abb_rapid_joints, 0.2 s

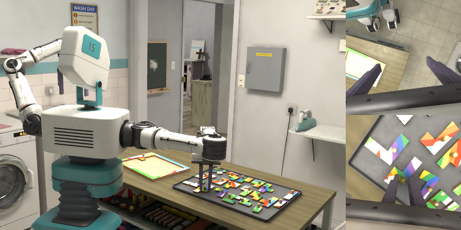R joints 88 109 -92 127 -92 86 10, 257 -468 28, 0 0 -100, 14 -99 0, 26. L joints 157 39 -116 87 139 -113 46, 356 236 406, 0 0 -100, 0 100 0, 128. Torso joints 322. Base. Camera -1274 -708 697, 95 25 -21, 26 -97 2
T_ROB_R: MoveAbsJ [87.6,109.3,-92.2,127.2,-92.2,86.0,9.8], vmax, fine, tool0;
T_ROB_R: g_MoveTo 25.7;
T_ROB_L: MoveAbsJ [156.9,38.7,-116.4,86.7,139.0,-112.5,45.8], vmax, fine, tool0;
T_ROB_L: g_MoveTo 128.0;
Set_torso [321.6];
Set_base [0.0,0.0,0.0];

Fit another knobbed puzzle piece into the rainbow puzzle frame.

T_ROB_R: g_MoveTo 0.0;
Set_base [0.1,0.0,0.0];
